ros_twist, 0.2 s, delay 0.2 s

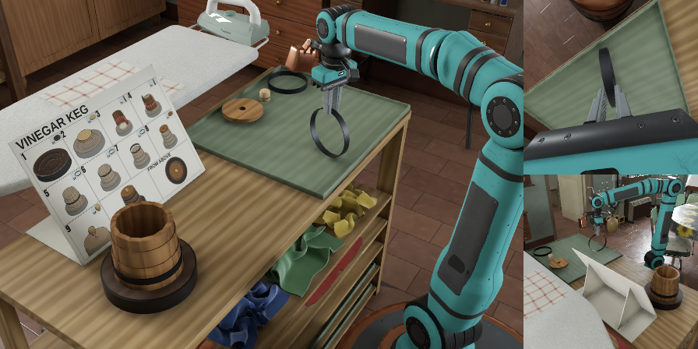R 515 -196 149, 0 0 -100, 26 97 0, 16. Camera -172 965 938, 49 -63 -60, -79 -62 0

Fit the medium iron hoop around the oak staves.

twist: {linear: {x: 0.008, y: 0.148, z: 0.113}, angular: {x: 0.41, y: -0.08, z: 0.02}}
gripper: {position: 0.000}
